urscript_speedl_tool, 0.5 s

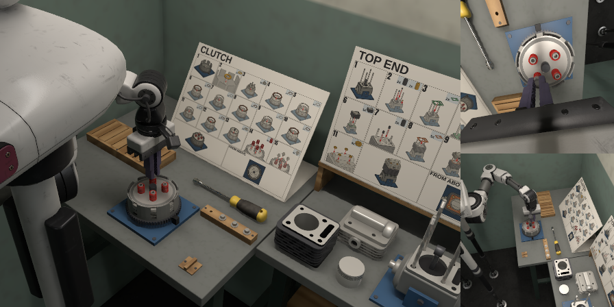R -138 737 911, 0 100 0, -58 0 -81, 9. Base. Camera 1643, 4 59 80, 100 -6 0

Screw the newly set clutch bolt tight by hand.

speedl(in_tool([0.001, 0.000, 0.025, 0.00, 0.00, 2.18]), a=5)
rq_move(255)
set_base([0.000, 0.000, 0.000])
